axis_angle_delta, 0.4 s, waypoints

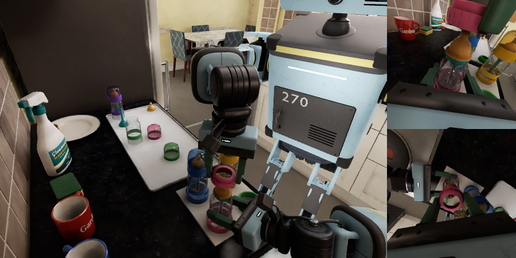R 563 -3 171, -1 0 -100, 48 -88 0, 56. L 565 -3 66, 9 -96 -26, -100 -9 0, 56. Base. Camera 881 214 516, -61 -60 -52, -71 71 1

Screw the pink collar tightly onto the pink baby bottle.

right position: 0.2 0.1 -2.8; rotation: 0.62 -0.77 -0.12 0.3; gripper: 5.0
left position: 0.0 -0.1 0.0; gripper: 5.0
